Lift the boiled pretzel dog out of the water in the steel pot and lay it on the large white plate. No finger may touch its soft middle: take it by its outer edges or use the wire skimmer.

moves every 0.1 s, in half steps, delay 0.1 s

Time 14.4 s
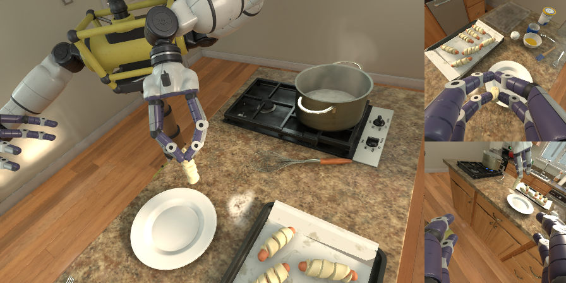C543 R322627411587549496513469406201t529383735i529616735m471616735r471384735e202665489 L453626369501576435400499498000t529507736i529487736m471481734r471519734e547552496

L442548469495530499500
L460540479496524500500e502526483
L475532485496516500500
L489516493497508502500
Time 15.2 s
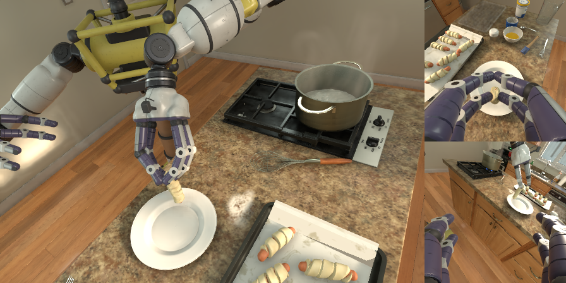C543 R322627411587549495513468406201t529383735i529616735m471616735r471384735e202665489 L445634364492575434401500512000t529507736i529487736m471482734r471519734e545558490

hold
hold
L500500500
hold
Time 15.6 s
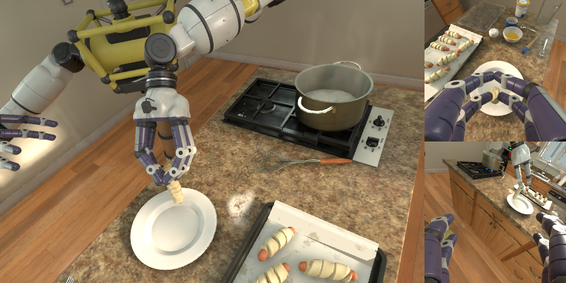C543 R322627411587549495513468406201t529383735i529616735m471616735r471384735e202665489 L445634364492575434401500513000t529507736i529487736m471482734r471519734e545558490

hold
hold
hold
hold
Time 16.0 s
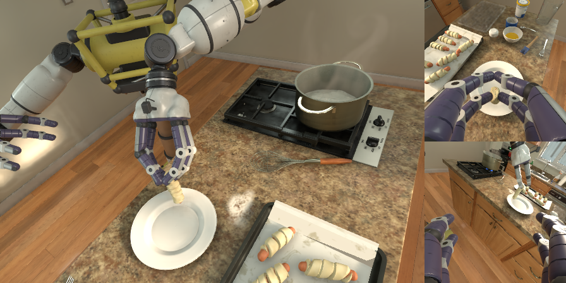C543 R322627411587549495513468406201t529383735i529616735m471616735r471384735e202665489 L445634364492575434401500513000t529507736i529487736m471482734r471519734e545558490

hold
hold
hold
L497516495
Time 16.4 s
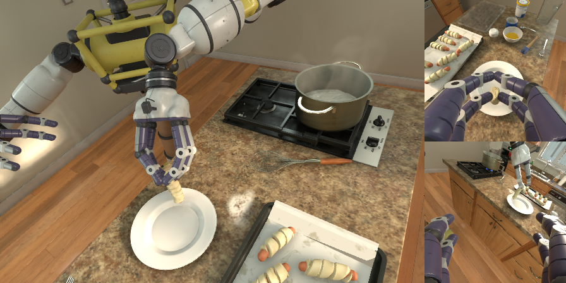C543 R322627411587549495513468406201t529383735i529616735m471616735r471384735e202665489 L445634364492575434401500513000t529507736i529487736m471482734r471519734e545558490

L492532486
L487544470
L486540457
L488530447e472518468
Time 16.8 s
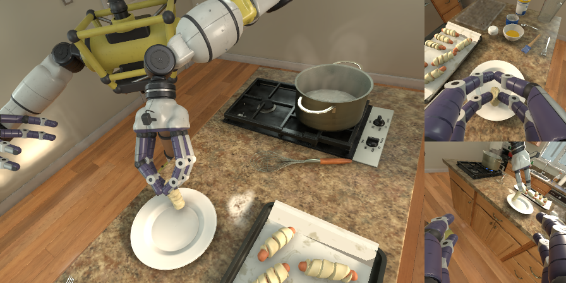C543 R322627411587549496513469406201t529383735i529616735m471616735r471384735e202665489 L442642358492575435401500512000t529507736i529487736m471482734r471519734e542562485

L490524439e469518467
L491524436e467518468
L492530438e470524469
L492536442e473528469
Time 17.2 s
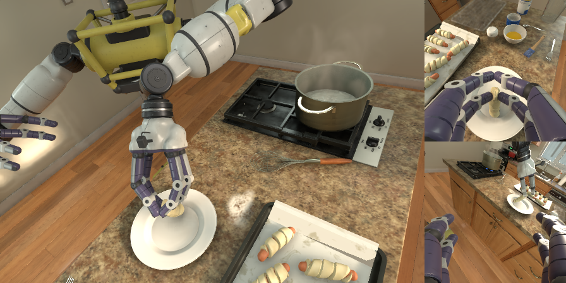C543 R322627411587549496513469406201t529383735i529616735m471616735r471384735e202665489 L440648345492576435401500513000t529507736i529487736m471482734r471519734e534566477

L494542446e477530472
L494546450e478530474
L494550457e481532476
L494552466e483528480
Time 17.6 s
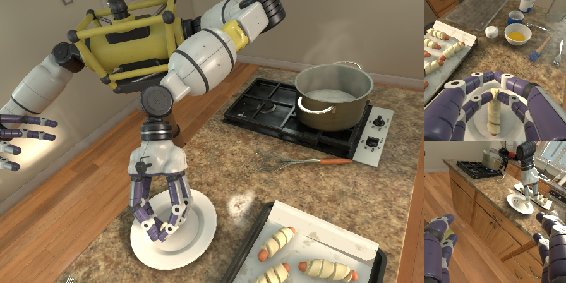C543 R322627411587549496513469406201t529383735i529616735m471616735r471384735e202665489 L439658334492576435401500513000t529507736i529487736m471482734r471518734e528573471

L498548473
L499538482
L497526488
L499514494
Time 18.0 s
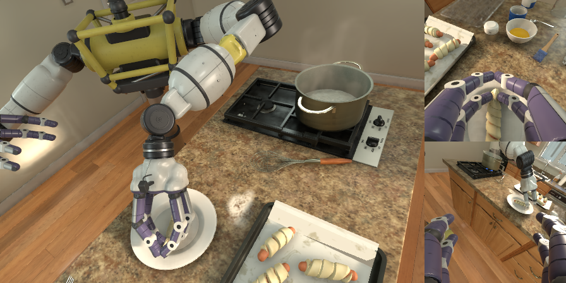C543 R322627411587549496513469406201t529383735i529616735m471616735r471384735e202665489 L438666329492575434401500513000t529507736i529487736m471482734r471518734e525577468

hold
hold
hold
L500498500t500494497m500502499
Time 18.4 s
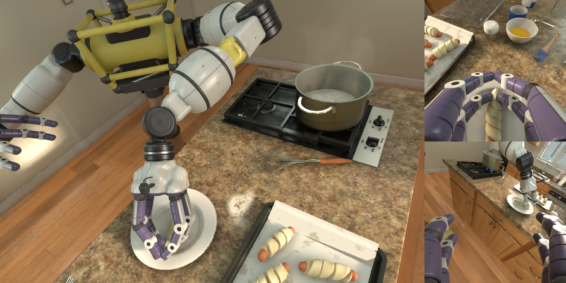C543 R322627411587549495513468406201t529383735i529616735m471616735r471384735e202665489 L438666329492575434401500513000t529507736i529487736m471482734r471518734e525578467

Lt500506499i500499498m500494500r500506500
L500494500t500522500i500478500m500479501r500521501
L500490500t500539500i500468499m500469501r500531501
L500476500t500531500i500466500m500473501r500527501
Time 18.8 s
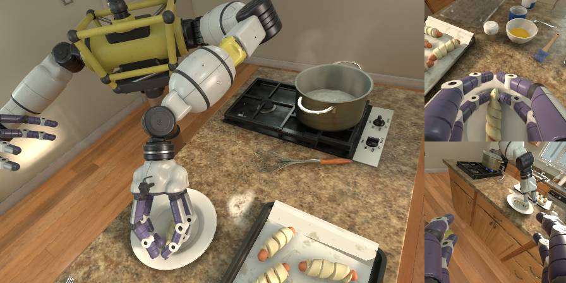C543 R322627411587549495513468406201t529383735i529616735m471616735r471384735e202665490 L438665329492575434401500513034t529529736i529470735m471465734r471535734e526577468

L500458500t500522499
L502438503
L502424508
L503414521t500501500e510456524
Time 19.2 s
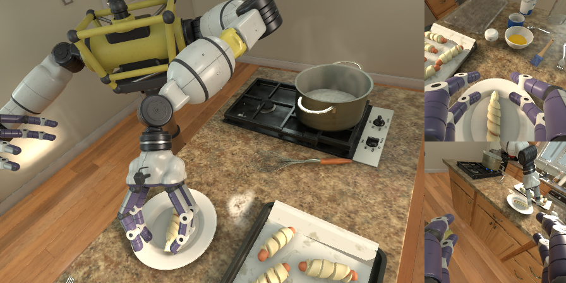C543 R322627411587549495513468406201t529383735i529616735m471616735r471384735e202665490 L439653330492574434401500513076t529551735i529450734m471449735r471551735e527573470

L504412539e515450530
L505414557e527452538
L509426567e531456542
L509438564e530460540
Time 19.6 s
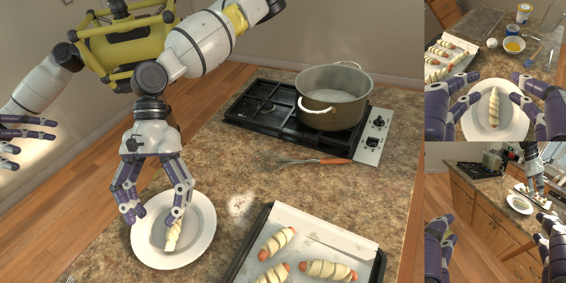C543 R322627411587549495513468406201t529383735i529616735m471616735r471384735e202665490 L440633343492574433401500512076t529551735i529449734m471449735r471551735e532562478

L509448555e525468534
L505462541
L505472529
L502486515
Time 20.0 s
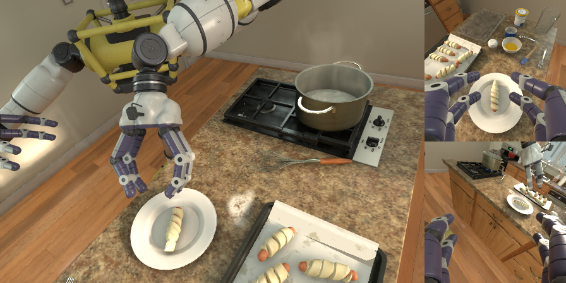C543 R322627411587549495513468406201t529383735i529616735m471616735r471384735e202665490 L441626351491574433401500513076t529551735i529449734m471449735r471551735e537557485

L500496504
hold
hold
hold
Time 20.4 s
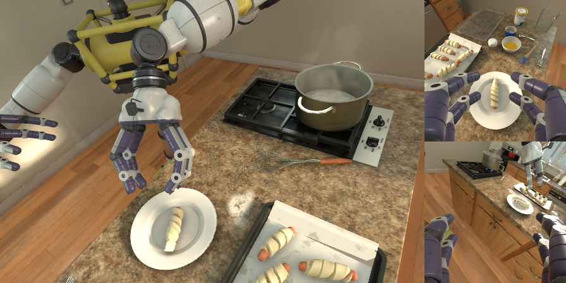C543 R322627411587549496513468406201t529383735i529616735m471616735r471384735e202665490 L442625352492575434401500512076t529551735i529449734m471449735r471551735e537557485

hold
hold
hold
hold
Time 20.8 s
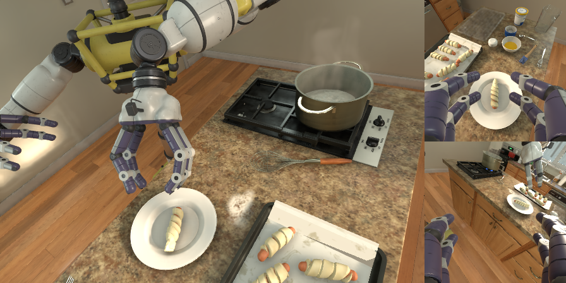C543 R322627411587549495513468406201t529383735i529616735m471616735r471384735e202665489 L441625352492575434401500513076t529551735i529449734m471449735r471551735e537557485

hold
hold
hold
hold
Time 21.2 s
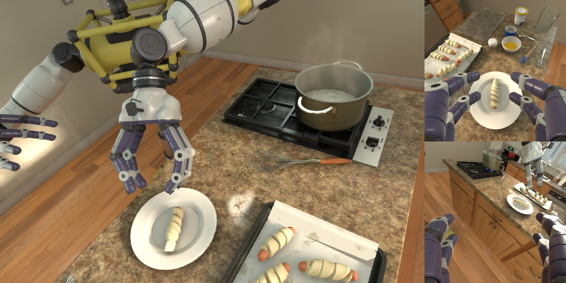C543 R322627411587549495513468406201t529383735i529616735m471616735r471384735e202665489 L441625352492575434401500513076t529551735i529449734m471449735r471551735e537557485

hold
hold
hold
hold
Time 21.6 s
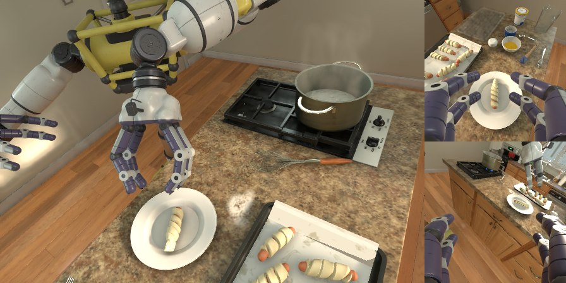C543 R322627411587549495513468406201t529383735i529616735m471616735r471384735e202665489 L441625352492575434401500513076t529551735i529449734m471449735r471551735e537557485

done
